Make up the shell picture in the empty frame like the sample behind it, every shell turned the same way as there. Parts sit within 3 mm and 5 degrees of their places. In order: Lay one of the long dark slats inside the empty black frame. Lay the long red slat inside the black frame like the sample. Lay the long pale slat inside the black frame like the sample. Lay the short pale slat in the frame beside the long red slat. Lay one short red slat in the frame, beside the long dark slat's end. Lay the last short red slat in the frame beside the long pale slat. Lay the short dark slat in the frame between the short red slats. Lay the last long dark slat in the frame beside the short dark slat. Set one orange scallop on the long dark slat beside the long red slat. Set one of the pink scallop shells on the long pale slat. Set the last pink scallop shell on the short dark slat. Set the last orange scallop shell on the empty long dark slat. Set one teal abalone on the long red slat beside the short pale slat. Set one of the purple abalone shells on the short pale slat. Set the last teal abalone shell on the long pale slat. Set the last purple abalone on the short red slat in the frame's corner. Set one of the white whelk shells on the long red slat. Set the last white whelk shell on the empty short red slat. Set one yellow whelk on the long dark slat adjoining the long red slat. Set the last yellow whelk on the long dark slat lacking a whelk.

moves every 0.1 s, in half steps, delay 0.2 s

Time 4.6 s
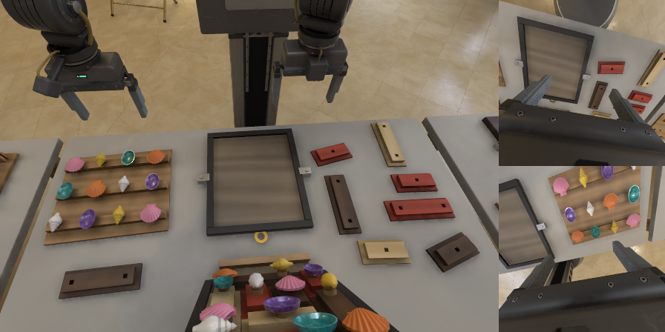C557 R431598345500600500400500494110e379516373 L531598356500600500600500507110e578486366

hold
R500494500 L500494500
R500480500e500482500 L500480500e500482500
R500462500e500464500 L500464500e500464500
R501450502e500452500 L501450502e501452502
R501448502e501452502 L501448502e502452503
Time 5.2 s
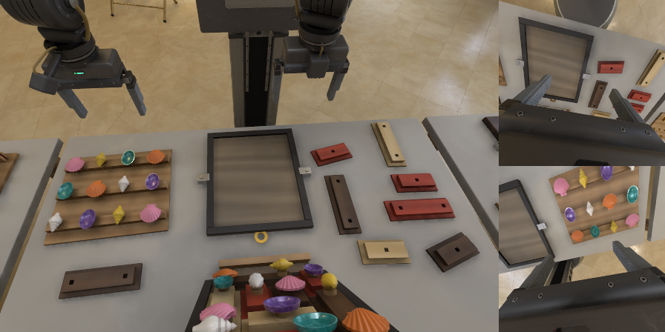C557 R431593345500600500400500494110e379512373 L531593356500600500600500507110e578482367

R502452499e500454500 L500450500e502454503
R500462500e501460497 L500462500e499460498
R500478500e500470496 L500478500e496472493
hold
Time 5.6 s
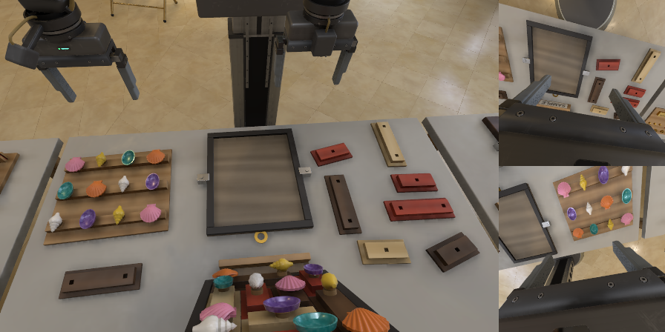C557 R431584345500600500400500493110e379502373 L531583356500600500600500507110e579473367

hold
hold
hold
hold
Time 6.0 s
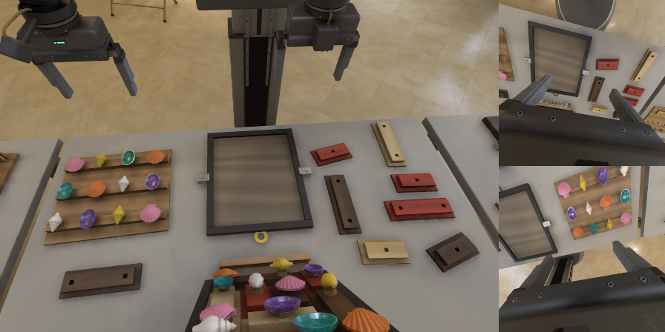C557 R431583345500600500400500494110e379501373 L531583356500600500600500507110e578471366

B500500499
B500500489
B500500472
R497500502 B500500456
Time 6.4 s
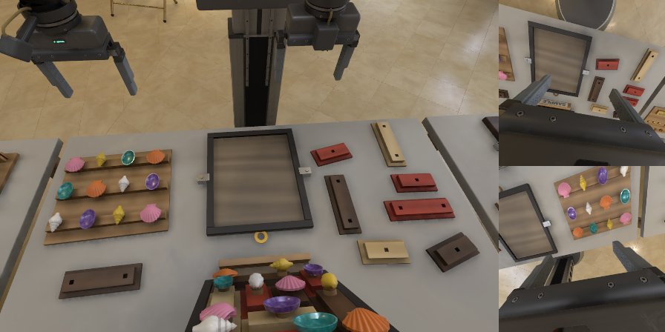C557 R431583345500600500400500494110e379501374 L530583356500600500600500506110e577471366

B500500451
B500500457
B500500473
hold
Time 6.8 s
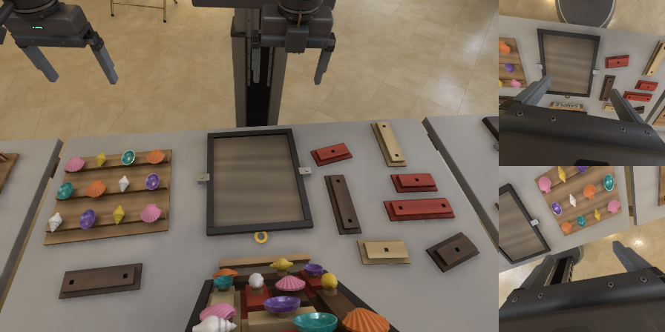C557 R416583358500600500400500508110e369501393 L517583355500600500600500492110e565471358

R510498497
R507498496
hold
hold
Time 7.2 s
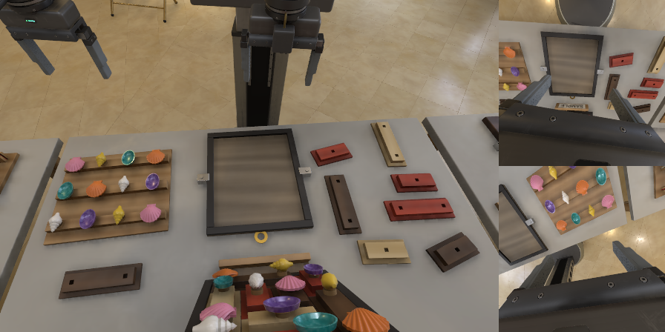C557 R416583359500600500400500509110e369501395 L516583354500600500600500491110e564471357

hold
hold
hold
L512512493500486500500
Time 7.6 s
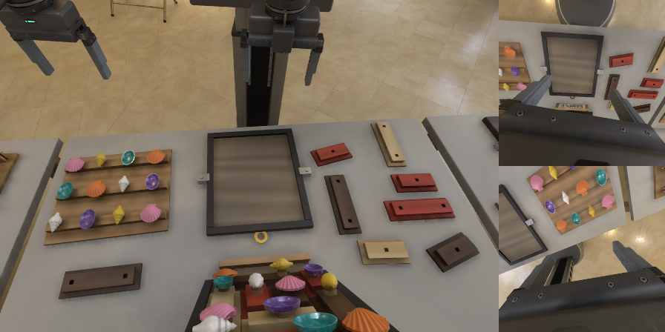C557 R415583359500600500400500509110e369501395 L516583355500600500600500491110e564471357

L521526484500466500460
L534542474500442500460
L545552466500422500460
L550558463500410500500e545560454
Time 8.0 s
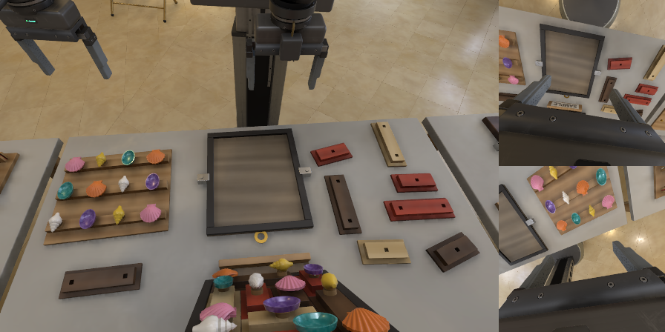C557 R415583359500600500400500509110e369501395 L520587352500600500599500513109e566475353

L549556465500408500460e549562456
L544554468500408500467e549566461
L542552469499406498500e556570461
L542550469499404498500
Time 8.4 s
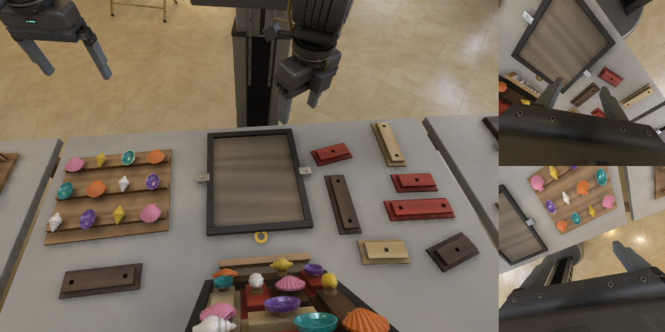C557 R416583359500600500400500509110e369501395 L529598345500600501576500565065e574485346

L541548467497406499500
L540550468498406501500e547564481
L539550471500404500500e552570482
L541548470500404500500e546562488
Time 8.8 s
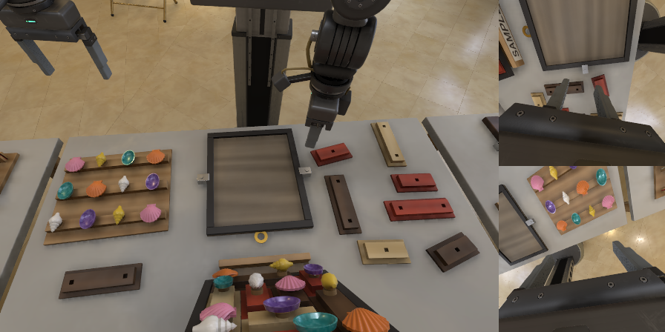C557 R416583359500600500400500509110e369501395 L538610338500600500509500600047e587502339

L542548469500406500500e540550494
L542550469500406500500
L542552469499406498500
L544554468499404498500e546570500
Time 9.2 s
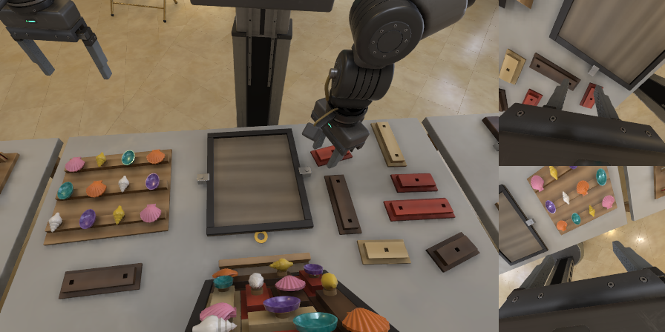C557 R416583359500600500400500509110e369501395 L546619332500600501451499587047e594511337

L547556465498404501500e553574505
L548562464498404501500
L548564464500410500500
L541560470500434500500
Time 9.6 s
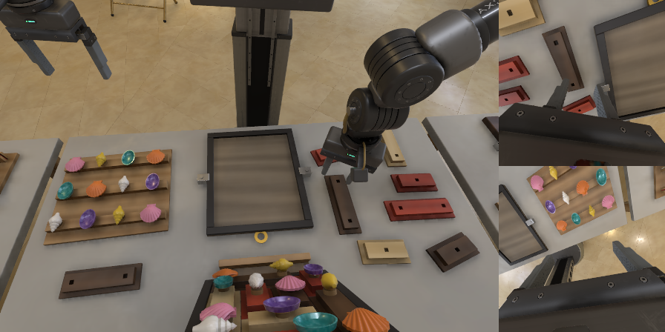C557 R416583359500600500400500509110e369501395 L557632324500600500404500528047e605528338

L531552478499460498500
L516538488499482498500
L504524495
L498512501498500501500
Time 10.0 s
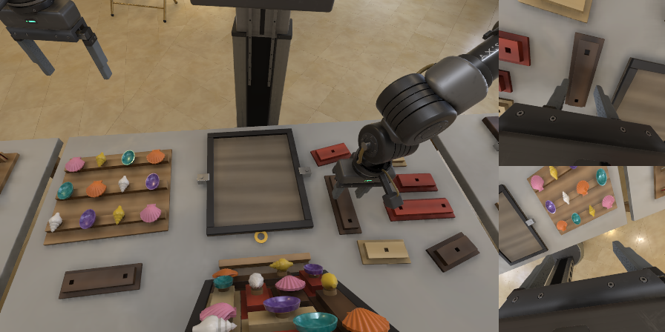C557 R416583359500600500400500509110e369501395 L563643320500600501400500493047e608537339

L498508501
L500504500
L500502500
hold
